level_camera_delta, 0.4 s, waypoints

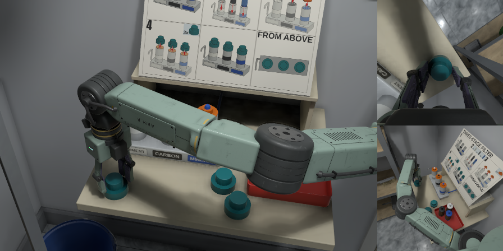R -161 749 690, 0 100 0, -73 0 -68, 54. Base. Camera 791, 1 65 76, 100 -1 0

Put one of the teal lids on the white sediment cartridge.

R500499500500500500481 B499500500
